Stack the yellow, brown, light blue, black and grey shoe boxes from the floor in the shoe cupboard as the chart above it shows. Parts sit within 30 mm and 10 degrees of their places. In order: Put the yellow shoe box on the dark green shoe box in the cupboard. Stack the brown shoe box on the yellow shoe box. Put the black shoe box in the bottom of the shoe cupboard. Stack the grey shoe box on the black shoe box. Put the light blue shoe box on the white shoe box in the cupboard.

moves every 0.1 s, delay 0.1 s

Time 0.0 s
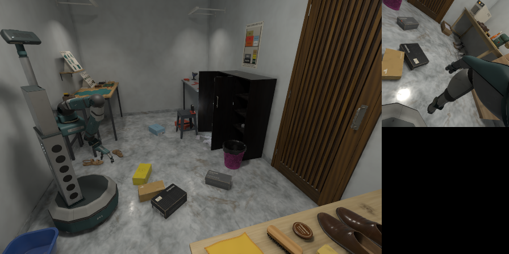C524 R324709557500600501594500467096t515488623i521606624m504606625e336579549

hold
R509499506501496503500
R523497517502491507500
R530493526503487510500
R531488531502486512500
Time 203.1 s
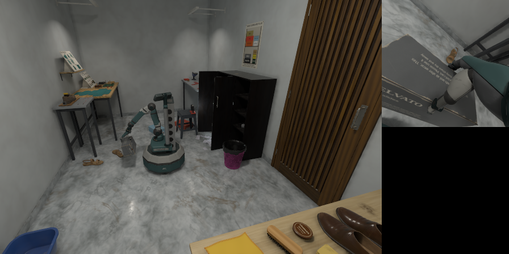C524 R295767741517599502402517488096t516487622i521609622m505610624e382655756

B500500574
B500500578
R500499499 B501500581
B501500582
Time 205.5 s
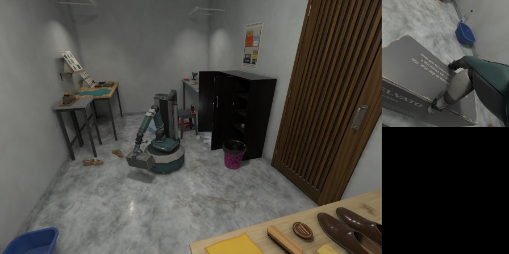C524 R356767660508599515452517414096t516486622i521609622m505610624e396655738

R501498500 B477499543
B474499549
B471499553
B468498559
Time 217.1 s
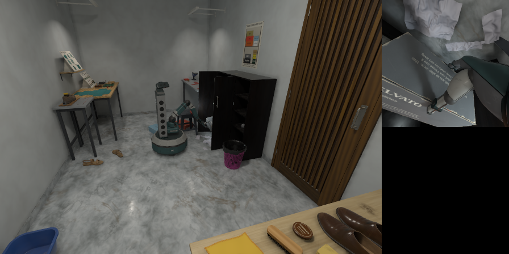C524 R578788935595498531496598520096t516486622i522609623m506610624e487683895

R506502506
hold
hold
hold
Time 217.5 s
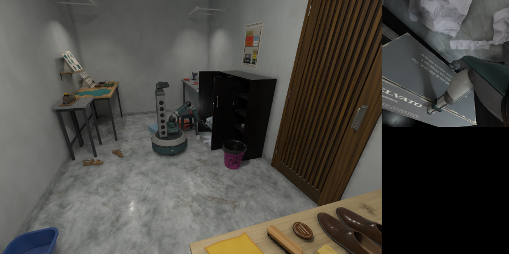C524 R581789938594494535500599517096t516486622i522609623m505610624e490688898

R500499500501500499500
R508502506501500498500
R521509516500499498500
R532511520500499498500
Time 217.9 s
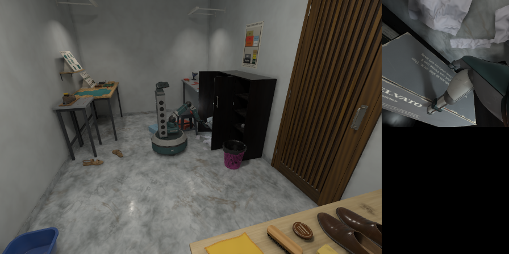C524 R585791942593493535501598518096t516486622i522609623m506610624e492691899

R537509517
R539504514
R540501513500501499500
R540499513
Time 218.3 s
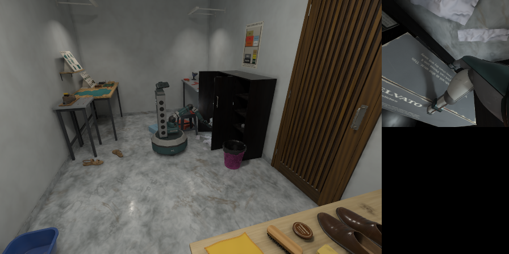C524 R600794948593492535502598517096t516486622i522609623m506610624e497700902

R539500512500501499500
R533501510
R523504507
R514506504
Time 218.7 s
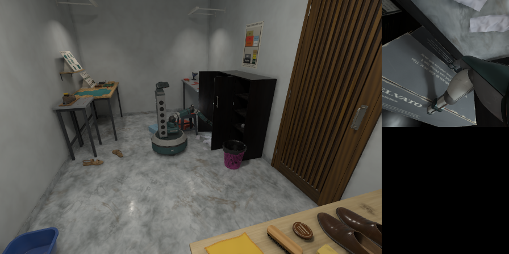C524 R615794953594492534502599517096t516486622i522609623m506610624e502713903

R506508502t498528502
R501508500
R500509500
R500507500501500500500t499514503i499480505m500489502
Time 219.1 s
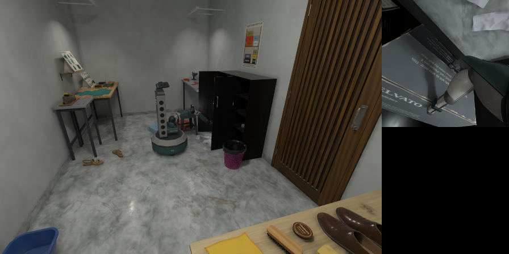C524 R617798953594492534502599517096t516486622i522609623m506610624e504719903

R500503500t499500500i500500501m500500501
Rt501498500i500502499m500502499
Rt501497499i500502498m500504497
Rt501494497i500510493m499509493
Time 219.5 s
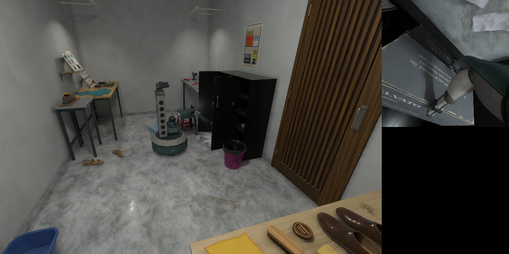C524 R617800953594492534502598517096t515483621i522611622m506612624e504720904

R500500500t501489493i499514489m499507495
R500500500500500500500t498493495i499513488m499503498
Rt499498498i499501497m499499500
Rt500502500i500495503
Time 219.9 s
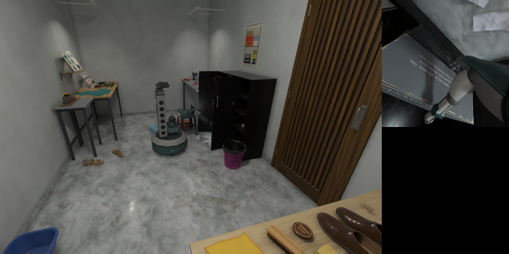C524 R617800953594492534502598518096t515474616i521623612m505619619e504720904

Rt501502501i500494505
hold
hold
hold
hold
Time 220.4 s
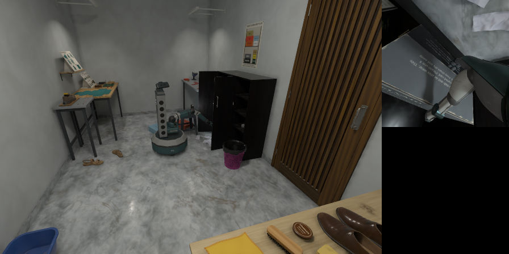C524 R617800953594492534502598518096t515476617i521617617m504618619e504720904

R488500496
R477497492
R479484488501500498500
R488473486502501496500
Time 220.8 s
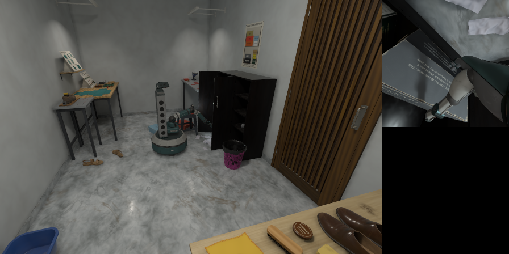C524 R610797950594491534503598518096t515476617i521617617m504618619e502712903

R500471489502501495500
R511476494502501496500
R518486499501501498500
R520494504
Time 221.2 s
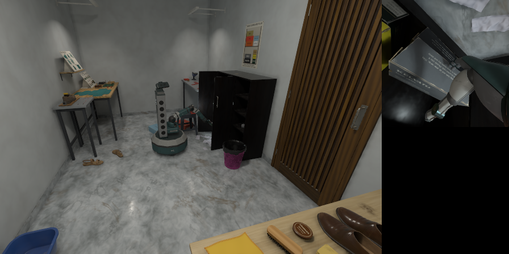C524 R612787947594485532509598520096t515476617i521617617m504618619e501707901

R520499505
R520499505500501500500
R519500506
R515500505
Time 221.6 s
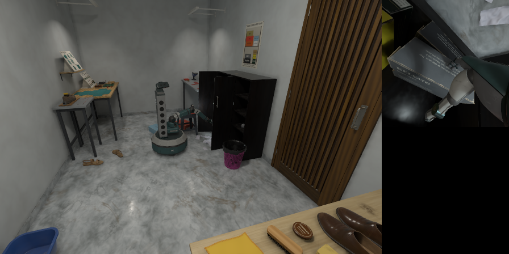C524 R621787950594485531509598520096t515476617i521617617m504618619e503713901

R494497499500500501500
R472494492499499502500
R461491489499499503500
R459491488499499503500
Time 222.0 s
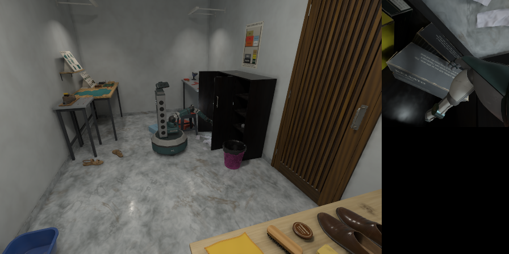C524 R616785948594488532506598519096t515476617i521617617m504617619e502710901

R460488488498499504500
R462486488497499505500
R466486490498499505500
R472488492498499504500
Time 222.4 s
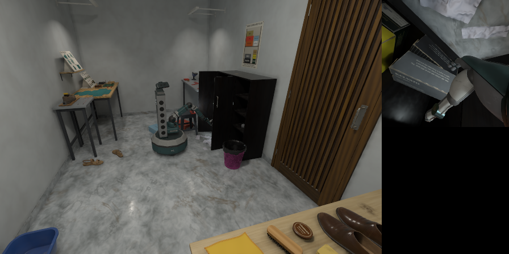C524 R599780943594494533500599516096t515476617i521617617m504617619e494693898

R480491494498499503500
R487494496499500502500
R493497498
R497499499500500501500
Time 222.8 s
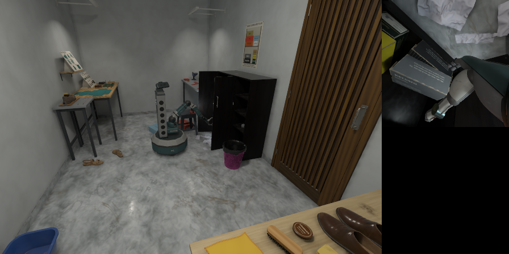C524 R591777941594498534496599515096t515476617i521617617m504617619e488685896

R499499500
hold
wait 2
Rt505503502i500501500
Rt534525505i501509495m500506499
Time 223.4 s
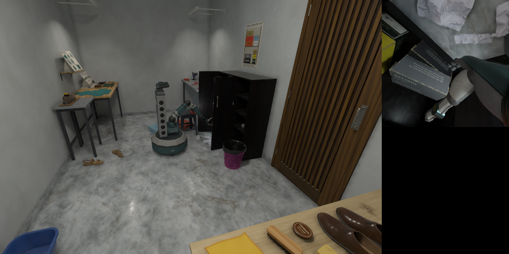C524 R591777941594499534496599515096t515476617i521617617m504617619e488684896

Rt558556495i503517489m500517496
Rt555583475i505520484m500526490
Rt519593458i504514488m500528485
Rt483575461i502508492m500518488
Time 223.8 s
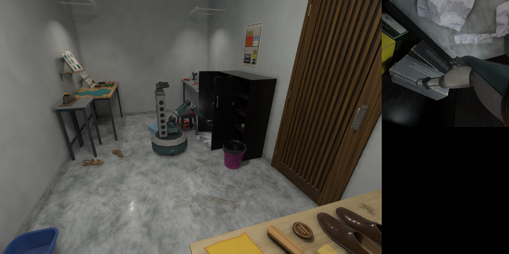C524 R591777941594499534496599515092t575528613i524634607m504635615e488684896

Rt473543478i501505495m500507493
Rt481517493m500502497
Rt491505499m500502498
R499500493505505503500t496502500
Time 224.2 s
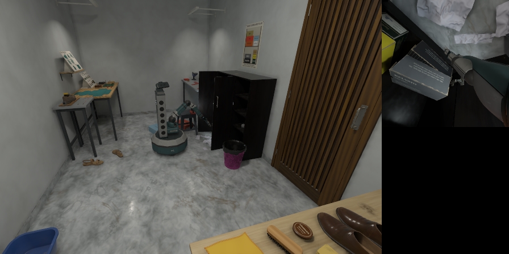C524 R591777941594499534496599515030t560602575i526643598m504651605e488684896

R497501482513514509500t500500499m500503496
R496501475519520513500
R495502473521522514500t499500500m500500499
R495501473521523514500t498501500m500499501
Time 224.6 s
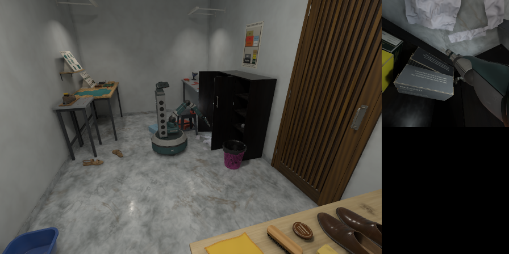C524 R590778934598506518489594532031t559603574i527643597m504654601e487682894

R495501474521524513500
R495501473521524513500t499501500
R495501474521525513500
R495500475521525512500
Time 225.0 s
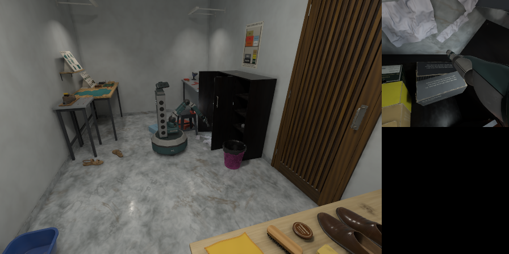C524 R587779922596525487489576564030t556604574i527643597m504654602e485678889

R496500476520525511500t501500500
R497501480520525511500
R499500483521525510500
R501500488521525509500t499500500
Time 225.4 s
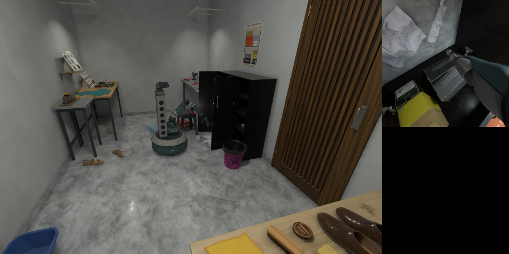C524 R585780911581548465506552585030t557603574i527643597m504653602e483676885

R504500492521525509500
R507500497521525509500t498501500
R509500501522525508500
R511499505522525508500
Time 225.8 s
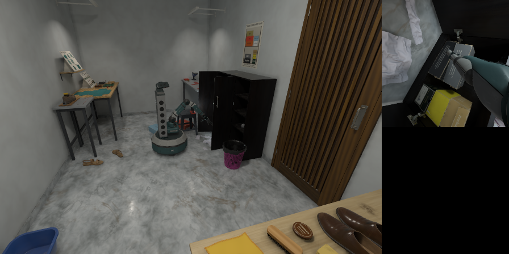C524 R586781907557570457535526590030t557603574i527643597m504653602e484676884

R513499508522525507500t499500500
R514500510522525507500
R514500511523525507500
R513500512523525506500
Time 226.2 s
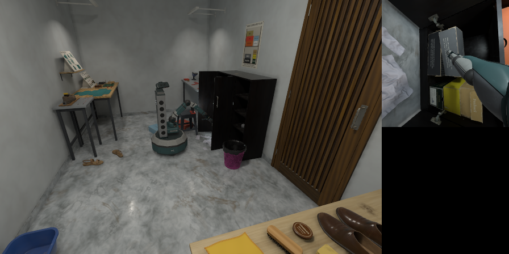C524 R590781910533588467565504576029t555604574i527643597m504653602e488680884

R513500512522525506500
R512501510521523506500
R510501509518520505500
R508500507514515504500
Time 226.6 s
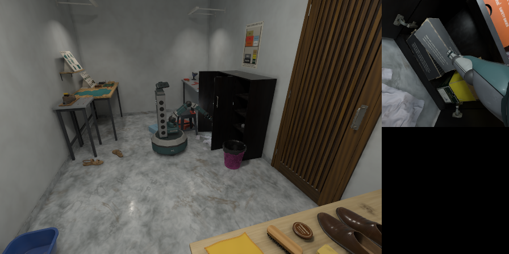C524 R595782916515598489588491546030t555604574i527643597m504653602e492684885

R505500505509510502500
R503500503506506501500
R501500501503503501500
R500500500501501500500
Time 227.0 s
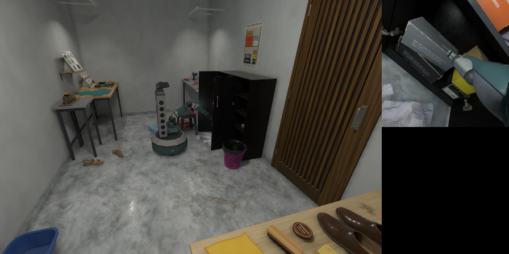C524 R597782918510599502595489528030t555604574i527643597m504653602e494686885

R500500500
R500500500500500500500
hold
hold
R517502504
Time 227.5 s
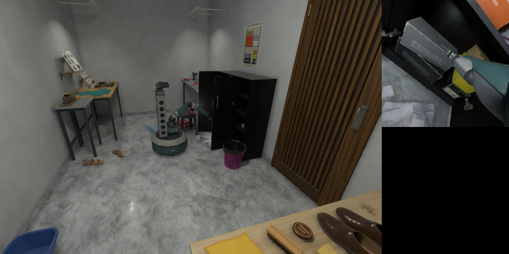C524 R597782919510599503596490527030t555604574i527643597m504653602e494686885

R534505507
R540507508500501500500
R540505508
R538506508
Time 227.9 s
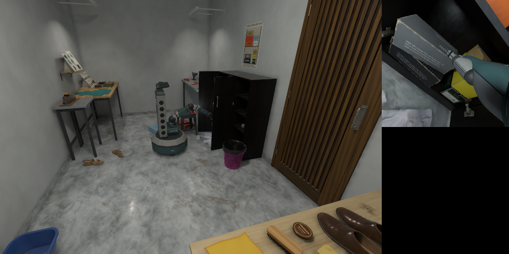C524 R609784921509600503596490527030t555604574i527643597m504653602e500696887

R533509506
R523512504
R513515502
R506514501
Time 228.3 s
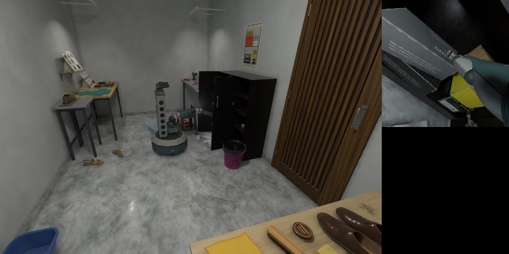C524 R622788924509600502596491526030t555604574i527643597m504653602e508715888

R501513500
R494507499
R488503497
R486502497
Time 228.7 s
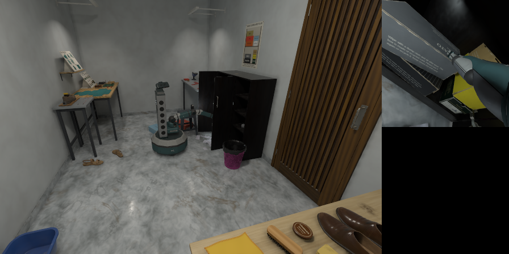C524 R623792924511599503596489526031t555604574i527643597m504656599e509717889

R485501497m501497503
R485501497m501497504
R486499497m501496505
R488490500m500496505
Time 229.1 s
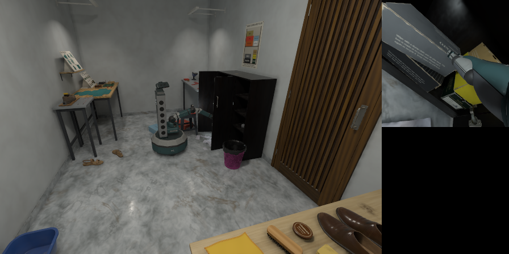C524 R617792922511599503596489526031t555604574i527643597m504655600e506708888

R488481504500499500500m500499500
R479485512500497499500m500501499
R469495520500496499500m500502498
R464501523501495498500
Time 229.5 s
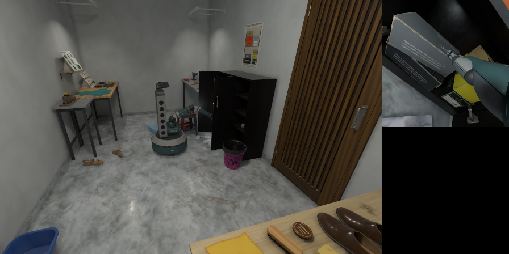C524 R610787924512599503595488528029t555604574i527643597m505652603e502699888

R462504524501495498500
R461505523501495498500
R462506522501494498500
R465505519501495498500
